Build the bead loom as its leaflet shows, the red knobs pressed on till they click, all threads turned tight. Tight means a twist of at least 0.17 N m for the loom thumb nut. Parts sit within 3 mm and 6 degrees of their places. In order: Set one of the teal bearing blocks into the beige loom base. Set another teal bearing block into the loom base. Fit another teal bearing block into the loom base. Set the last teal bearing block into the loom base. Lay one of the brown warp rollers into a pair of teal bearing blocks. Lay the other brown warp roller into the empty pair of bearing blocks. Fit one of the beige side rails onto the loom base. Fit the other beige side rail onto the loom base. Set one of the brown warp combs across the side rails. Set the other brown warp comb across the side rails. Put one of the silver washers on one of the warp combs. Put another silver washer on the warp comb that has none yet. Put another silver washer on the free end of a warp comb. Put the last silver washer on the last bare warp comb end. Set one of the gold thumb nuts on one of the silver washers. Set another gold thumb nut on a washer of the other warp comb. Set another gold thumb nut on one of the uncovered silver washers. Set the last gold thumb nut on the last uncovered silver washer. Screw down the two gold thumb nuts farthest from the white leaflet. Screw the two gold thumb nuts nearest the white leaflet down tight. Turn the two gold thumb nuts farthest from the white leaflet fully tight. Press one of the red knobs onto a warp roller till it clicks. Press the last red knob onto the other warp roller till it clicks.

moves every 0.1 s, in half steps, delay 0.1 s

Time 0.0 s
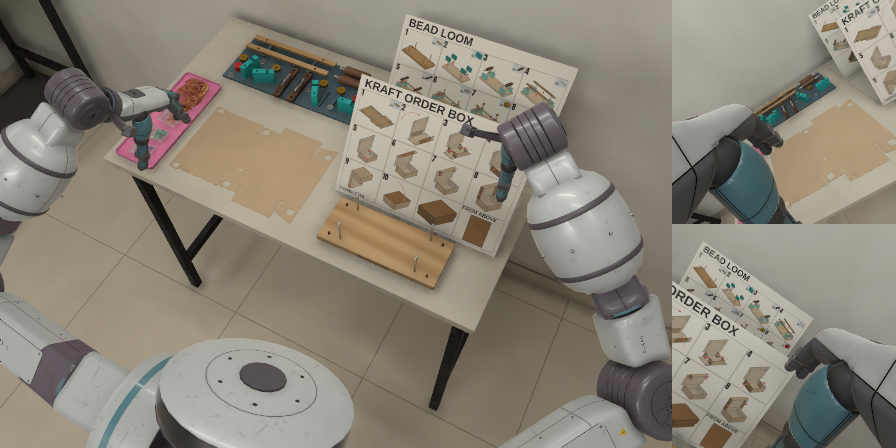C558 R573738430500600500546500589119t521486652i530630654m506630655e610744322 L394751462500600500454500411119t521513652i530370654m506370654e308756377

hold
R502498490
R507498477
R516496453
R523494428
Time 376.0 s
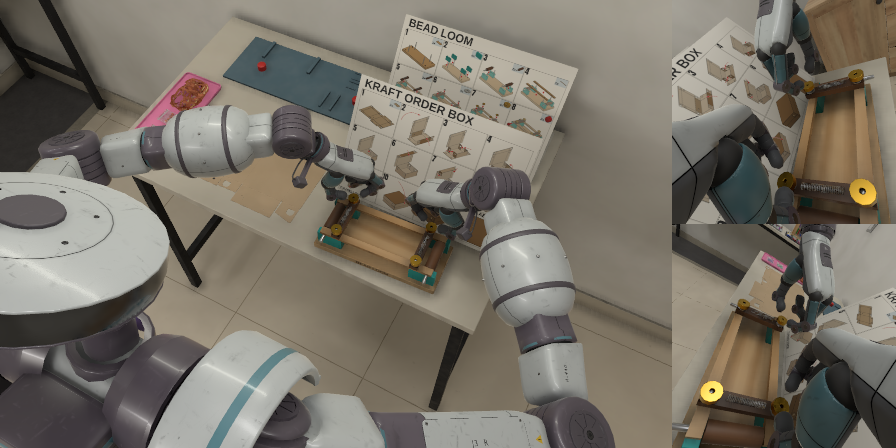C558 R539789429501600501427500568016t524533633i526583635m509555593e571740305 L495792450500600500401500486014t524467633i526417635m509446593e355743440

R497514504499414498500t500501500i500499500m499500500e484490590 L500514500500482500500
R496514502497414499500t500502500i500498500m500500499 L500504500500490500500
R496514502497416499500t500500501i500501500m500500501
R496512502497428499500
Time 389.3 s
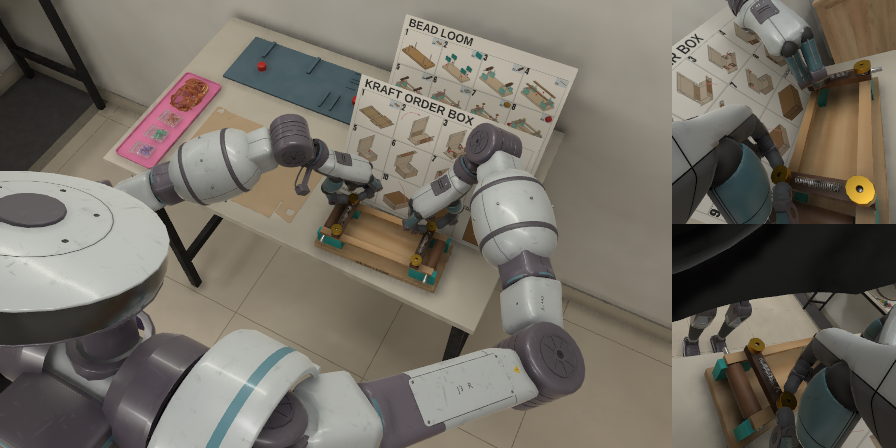C558 R538795431501600500401501484008t524539633i526579635m509554588e566737331 L494796451500600500401500484007t524461632i526421635m509446588e359764425

R504500498503592501500m500500496e524510404 L502498499500594500500i501508497m500500496e535456540
R504500498503600501500m500500496 L502498499498600501500m500500496
R504500498503602501500i501494498m500500496 L504498498498602501500m500500496
R503500496503598501500 L504498498500598500500i501507498m500500496
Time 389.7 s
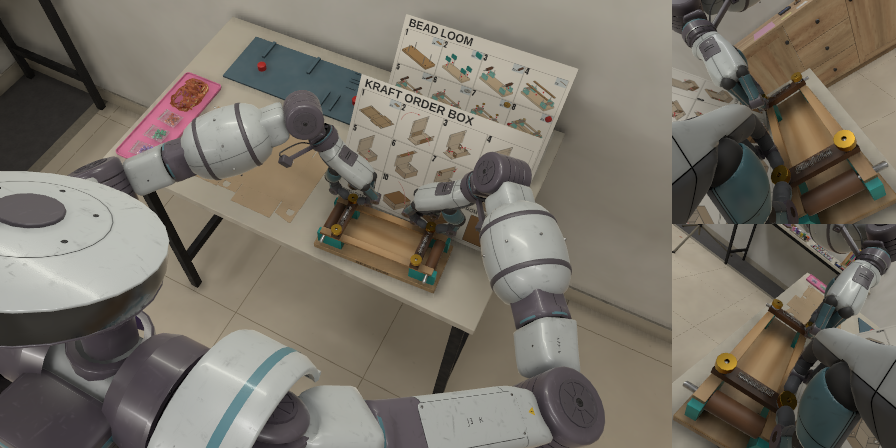C558 R539795431502600499408502539007t524539632i526579634m509554584e570739314 L494796451500600501408499539007t524460632i526421635m509446583e365755433

R503500496504592500500t501505498i501495498m500500498 L503498496500592500500t501496498i501505498
R502500499504578500500t500502499i500498499m500501500e499514439 L503498496500578500500t500498499i500502499m500500501
R502500499503558501500t500499500i500499500m500500502 L501498497501558502500t500499500i500500499m500500503
R500500500502510499500i500501500 L500498500501510502500t501500500i500499500
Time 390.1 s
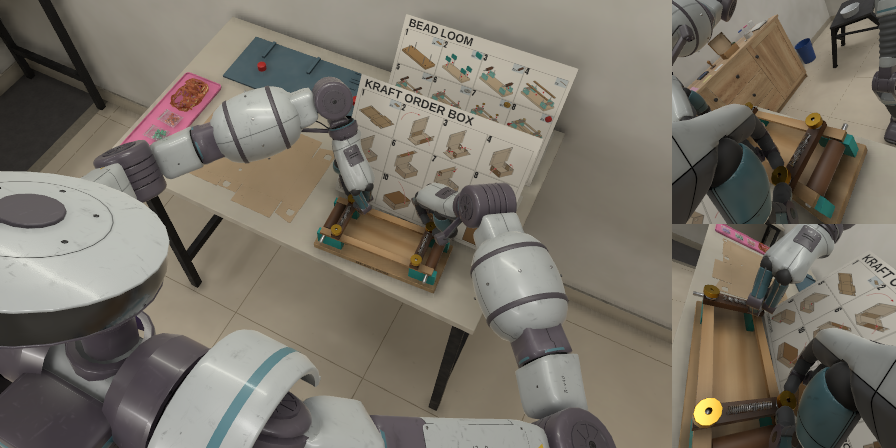C558 R539795430501600499454501589008t524538633i526579634m509555581e572740299 L495796450501600501455500589008t524462633i526421635m509446581e381748438

R501500502502460499500 L499498503499458503500t501500500i500499500m500500501
R501502502500426500500t500499500 L495502503498424501500t500500499i500499500
R499500503500412500500 L495500503500412500500
R498498501500406500500 L495500503500408500500
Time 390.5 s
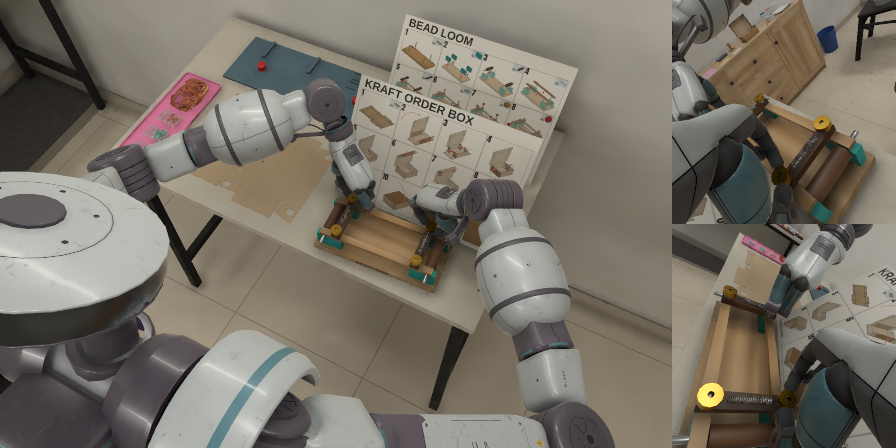C558 R539795430502600500431501573010t524537633i526581635m509554583e571740301 L495796450499600500431499572010t524462633i526419635m509446583e378750437

R498500501500404500500 L496500502501406497500
R496500502498404501500 L496500502501404497500
R496500502497404499500i500499500m499500510 L498500501501404497500t500500501m499500510
R496500502497404499500t500503499i500497499m500500508 L498500501501404497500t500497500i500503499m500500509
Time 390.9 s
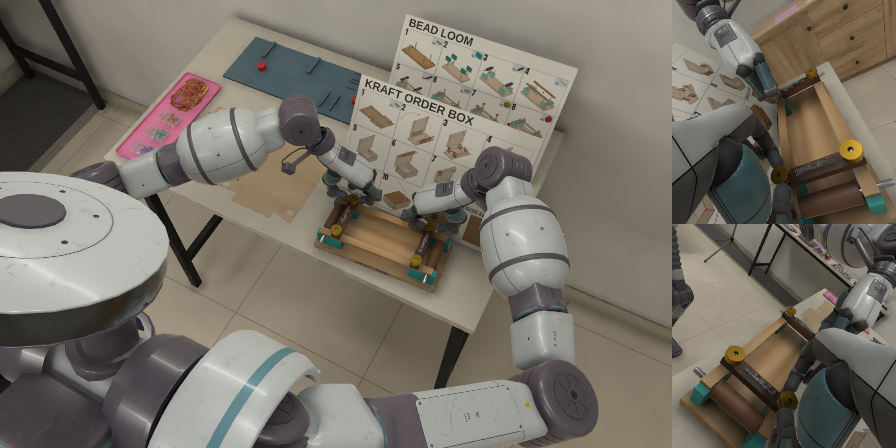C558 R538795430501600502401501515010t524537633i526581635m509554584e569740317 L494796451498600500401498515010t524462632i526418635m509446583e363757431

R496500502497424499500t501506498i501494498m500501502 L499500498501424497500t501494498i501506498m500499502
R498498501497482499500t501508498i501493498m500500496e497490524 L500498500503482496500t501493497i501507497m500500496
R502498499497542499500i501494498 L502496499504542498500
R504500498498578501500t500508498m500500496 L503496501502578499500t501494498i501506498m500500496
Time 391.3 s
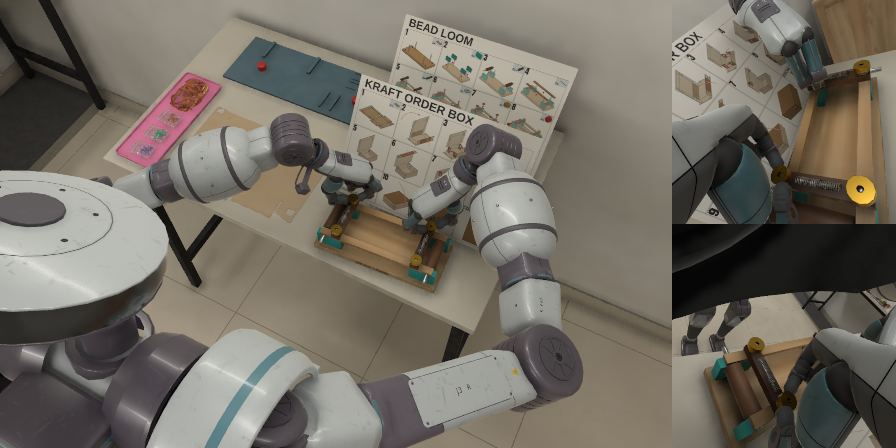C558 R538795431501600502402501479008t525538632i526578634m509554588e565738331 L494796450499600499402499478007t524461632i526421634m509446588e359763426

R505500497500590500500i501494497m500500496 L503496501500592500500m500500496
R505500497502596499500i501494498m500500496e524506399 L504496500499598498500t500494498i501507498m500500496
R504500498503602501500t501505498i501494498m500500496 L504496500499600498500m500500496
R504500498503600501500t501504498i501495498 L504496498500598500500i501507498
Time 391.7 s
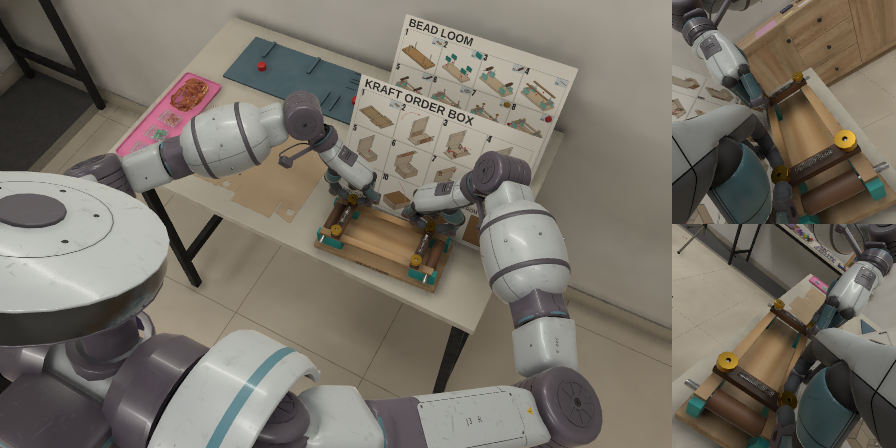C558 R539795430503600499411503545006t524540633i526579635m509554582e569740314 L494796451500600501411499546006t524460633i526420635m509446582e365754434

R501500497504594503500i501496499m500501498 L504496498500594500500t501496498i501506498m500499498
R502500499504578500500t500502499i500498499m500501500e499514437 L504498498498580501500t500498499i500503499m500499500
R502500499504560500500t500501500i499500500m500500502 L503498496499562503500t500500499i500500499m500500502
R500500500503514501500t500499500i499500500m500499502 L500498500501514502500t500500499i500499500m500501502
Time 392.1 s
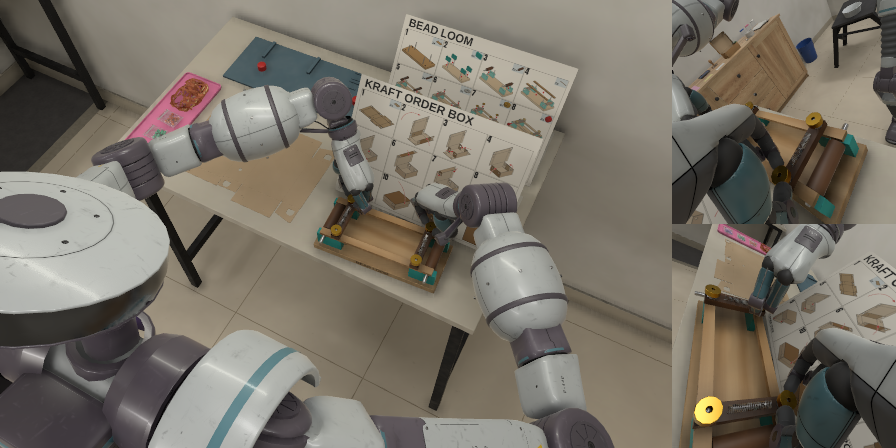C558 R539795430502600499453502588008t524539633i526580635m509555580e571741299 L495796450501600501454500589008t524461633i526420635m509445580e381747439

R500500500500462500500i500501500 L499498503501460502500t500500499i500499500
R499500503500426500500t500499500 L496500505498424501500t500500499i500498500
R497500504500412500500i500500499 L495500503500412500500t500501500
R496500502500406500500 L495502503500408500500
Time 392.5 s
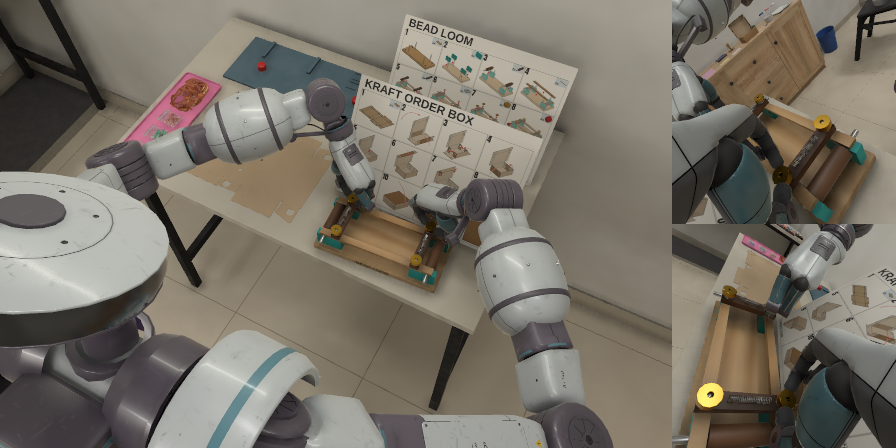C558 R539795430502600500431501573009t524538633i526582635m509554582e571741301 L495796451499600500431499572009t524462632i526418635m509446582e377748438

R496500502500404500500 L497500499499406498500
R496498502498404501500 L497500499501404497500m500500501e434546460
R496500502497404499500m500500511 L497500499501404497500t500500501i500503500m500500511e455564445
R496498502497404499500t500503499i500497499m500500509 L497502499501404497500i500501500
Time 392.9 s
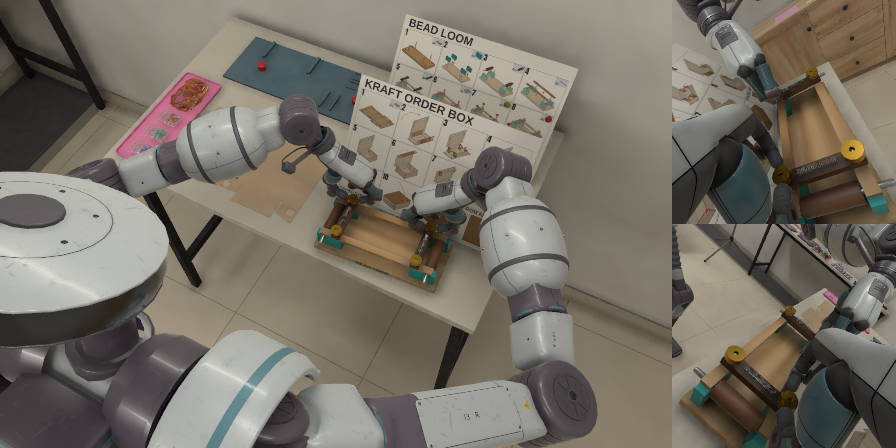C558 R539795430502600502403501523010t524538633i526582635m509554582e568740317 L494796451498600500403498523010t524463632i526418635m509446582e363755432

R496498502497422499500t501506498i501494498m500501502 L498500501501424497500t500497499i500503499m500499505
R498496501497482499500t501507497i501493498m500500496 L500498500504482498500t501493498i501506498m500500497
R500498500497542499500 L502498499504542498500t501492497i501507497
R504500498498580501500t500507497m500500496e522508425 L504496498502580499500m500500496
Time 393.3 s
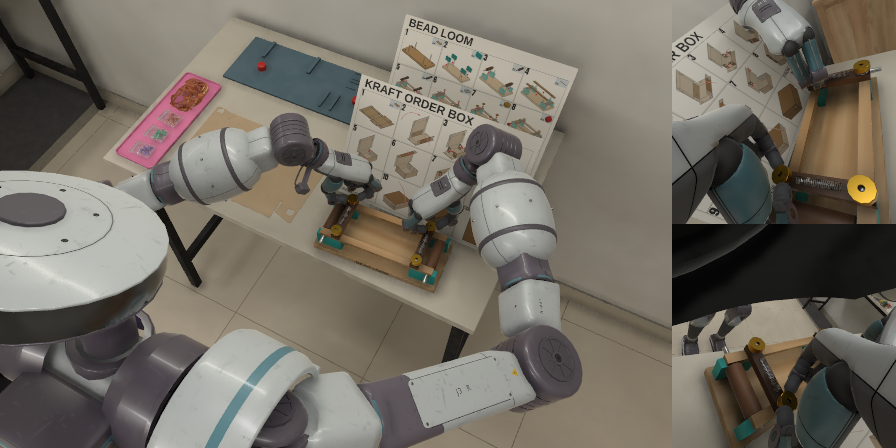C558 R538795431501600501401502483007t525539632i526579634m509554587e565738330 L494796451499600500401499483007t524461633i526421634m509446589e359764425

R505498497501594502500m500500496 L504498498500594500500t501493498i501506498m500500496e535458540
R504498498503600501500t500507498i501494498m500500496 L504496498500600500500m500500496
R504500498503602501500m500500496 L504498498500602500500m500500496
R504498498503598501500 L504496498500598500500m500500496
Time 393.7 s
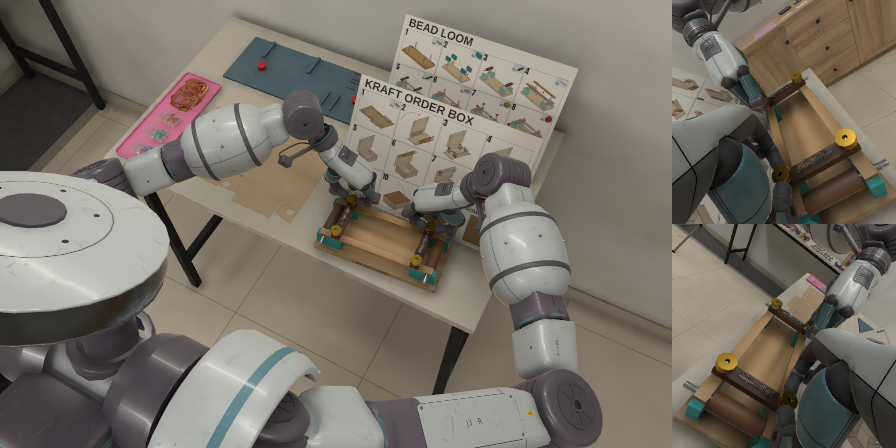C558 R539795430502600500412502547006t524540632i526580634m509554582e569740314 L494796451500600501412499547006t524460633i526420635m509446584e365756433

R504498498503590501500t501506498i501494498m500501498 L504498498500590500500t501495498i501505498
R501498497503576501500t500502499i500497499m500501500 L503498496500576500500t500498499i500502499m501500500
R502500499503560501500t500499500i500500499m500500502 L501498497499560503500t500501500i500500499m500500502
R500500500503538501500i500501500m500499502 L501498497499538503500i500499500
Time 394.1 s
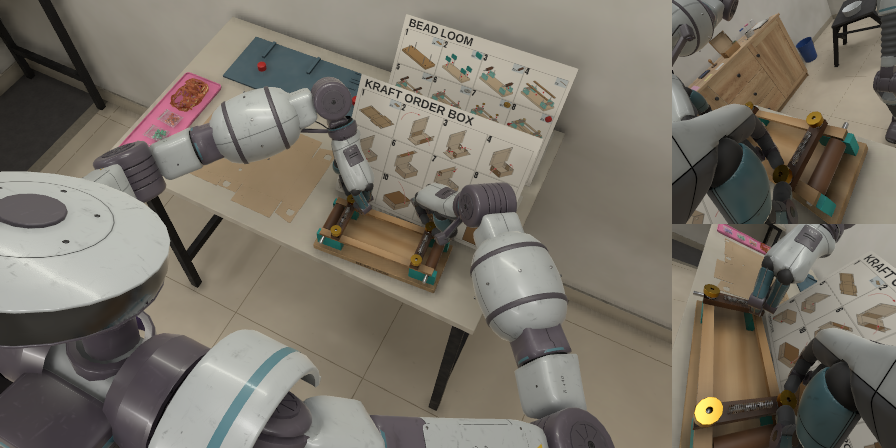C558 R539795430502600499454502589008t524540633i526580634m509555580e572741299 L495796450501600501454499589007t524460633i526420635m509446582e381749438

Rt500499500 L500498500501516502500t500501500
R500500500502504499500i500501500 Li500499500m500500501
Lt500501500
L501500502500500500500
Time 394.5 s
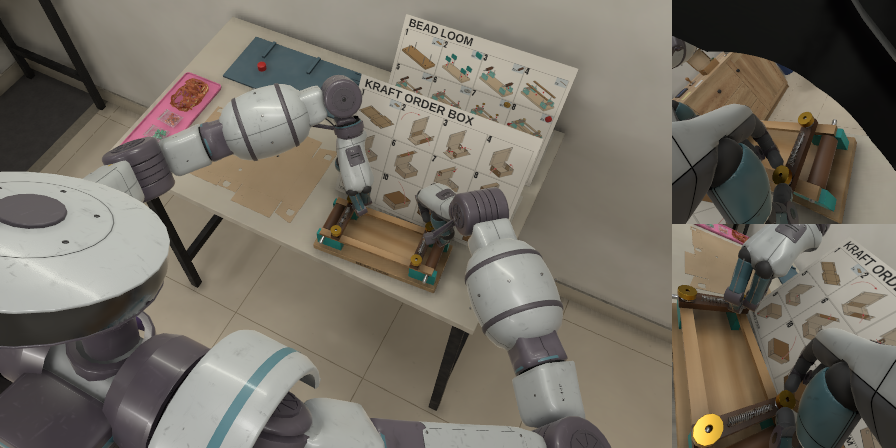C558 R539795430502600500465501594010t524538633i526581634m509554582e571742296 L495796450500600501464499593009t524462633i526418635m509446584e386747438

Rt500500499
hold
R497500499 L497500499
R496500500 L494502497
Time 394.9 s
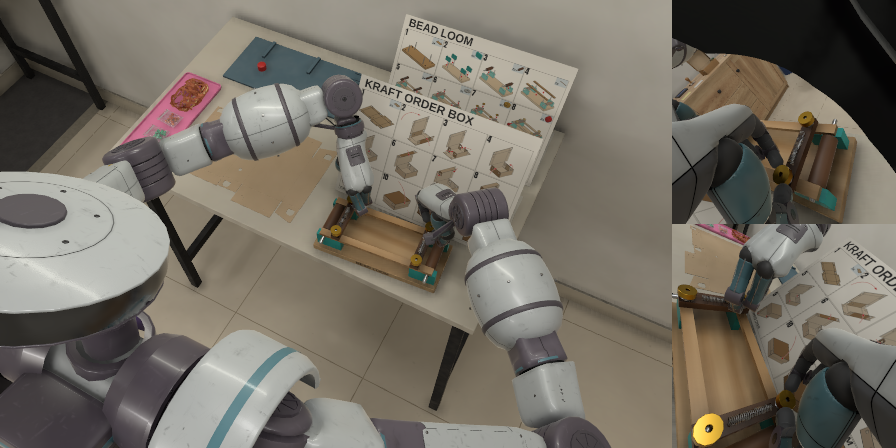C558 R539795430502600500465500594010t524538632i526582634m509554582e571742296 L495796450500600501465499594010t524462633i526418635m509446584e387747438

R496502500500480500500e511480512 L494502497500480500500
R498502501500448500500t500501500i500499500 L496500500500448500500
R501498502500426500500 L496500505500424500500i500501500
R499498503498414501500i500498500 L496500505499414498500
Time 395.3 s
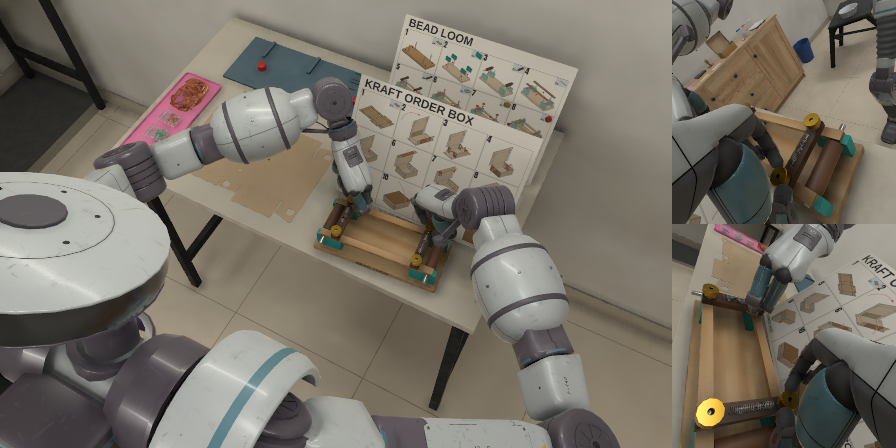C558 R539795430502600500450501587010t524538632i526582634m509554582e573739298 L494796450499600501450499587010t524463633i526418635m509446584e381749438

R499498503498410501500 L496500502499410498500
R497498504498406501500 L496500502499408498500
R497500504498406501500 L496500502499406498500
R497500504497404499500t500500501m500501511 L496502500501406497500t500499500m500500509
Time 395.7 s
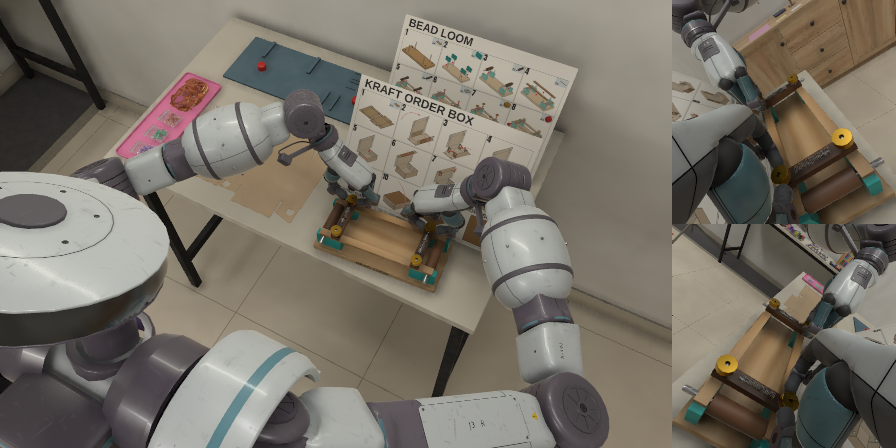C558 R538795430502600501409501542009t524538632i526581635m509554582e571739312 L494796450498600501409498542010t524463633i526418635m509446584e366756433

R495498503497404499500t501503499i501496499m500501508e475482602 L497502499501406497500t500500499i500502499
R495496503497412499500t501506498i501494498m500501501 L497500499501412497500t501497498i501505498m500499503
R497498504497464499500t501507497i501494498m500500496 L500498500501464497500t501494497i501508497m500500496
R499500503497528499500t500508497i501494498m500500496 L499500498502526499500t501494498
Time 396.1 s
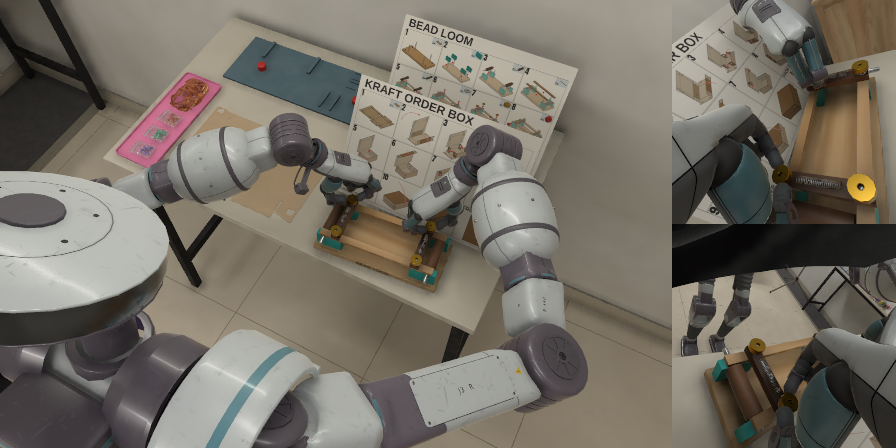C558 R538795430500600502402501478008t525538633i527578634m509555589e566736330 L493796450499600499402499479009t524462632i526419635m509446591e358763425

R503500501499572498500m500500496 L501498502502572499500t501494498i501506498m500500496
R504498498500588500500m500500496e526508412 L503498501502588499500m500500496
R504500498500594500500t500506498i500495499m500500496 L503498501500596500500t500494498i501507498m500500496
R504500498502598499500t500505498i500496499m500500496 L504498498500598500500m500500496
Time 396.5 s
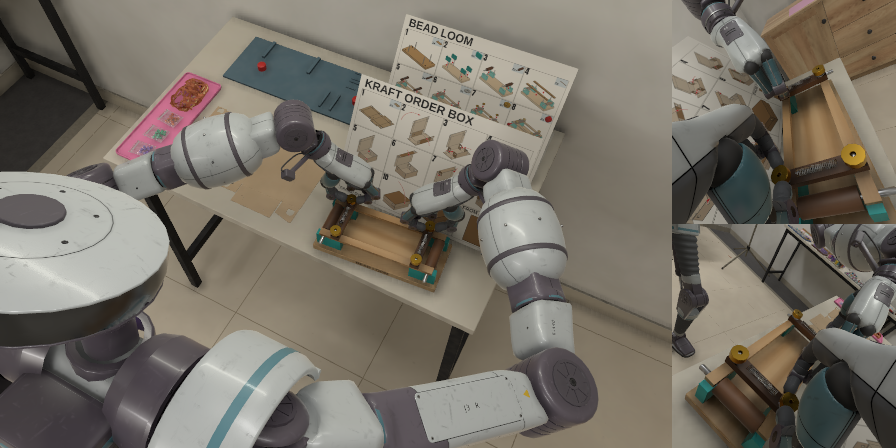C558 R538795430502600500401502514007t524539632i527578634m509555583e569738321 L493796450499600501401499514006t525460632i526420635m509446585e360757431

R505500497503598501500t500503499i500497499m500501497 L504498498497598499500m500500496
R505500497503592501500i500498499 L504498498498592501500t500496498i501507497m500499497
R504500498503584501500t500502500i500498500 L504498498498584501500t501497499i501504498m500500499
R504500500504568500500t500501500i500499500m500499501e498512449 L503498496501568502500t500499500i500501500m500500501
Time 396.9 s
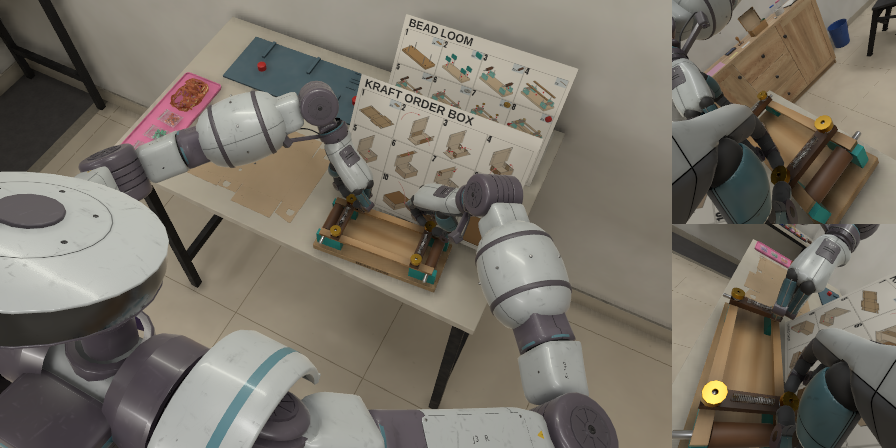C558 R538795430502600498437502577008t524539632i526579635m509555579e572738304 L494796450500600501437499578007t524460632i526420635m509445580e374750437

R504500500504542500500t500499500 L501498497501540502500t501500500i500499500m500501502
R504502498502490499500i500500499 L500498500499490503500m500500502
R502500499500444500500t500499499 L498500501498444501500t500500499i500499499m500500501
R501500502500418500500t500498500i500500499 L495502503500418500500t500500499i500499500
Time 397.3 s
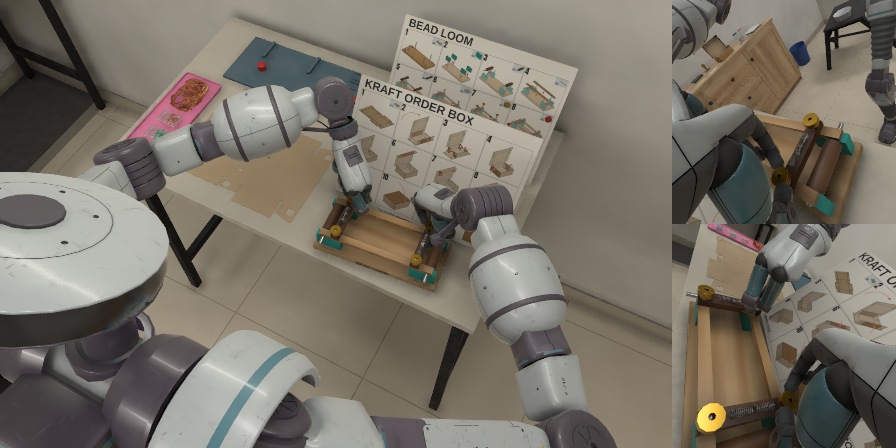C558 R538795430502600500448501585009t524538633i526581635m509554580e572740298 L494796450500600501448499586009t524462633i526419635m509446582e382747439

R499500503500410500500t500498500 L495500503500410500500
R498500501500406500500 L496500502499406498500
R498500501498404501500 L498500501501404497500
R499500503498404501500t500501501i500501501m500500513 L496500500501404497500t500500501m500500511
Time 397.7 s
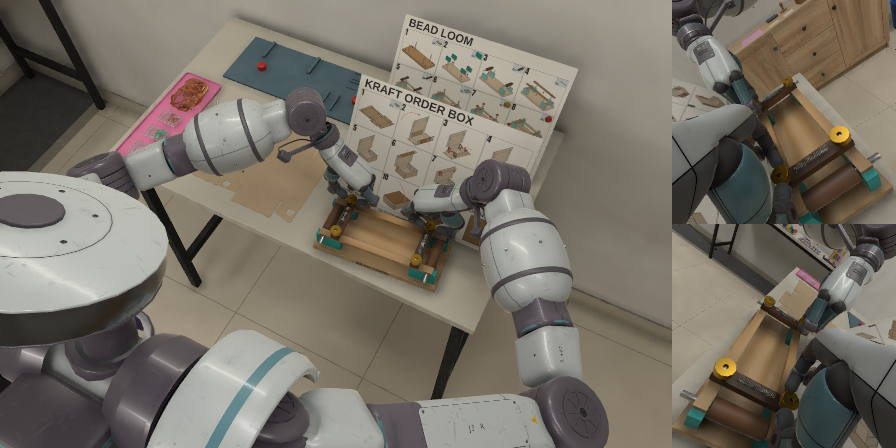C558 R538795430502600501412501547011t524537632i526582635m509554580e571739310 L493796450498600500412498547010t524462632i526418635m509446582e367753435

R496498505497404499500t500501500i500499500 L497500499501404497500t500499500i500503499m500500510
R495498503497404499500t500504499i500496499m500501506e476478601 L499500498501404497500t501496499i501506498m500499504
R496498502497444499500t501507497i501493497m500500497 L502498499501446497500t501493497i501508497m500500496
R501498502497508499500 L500498500501510497500
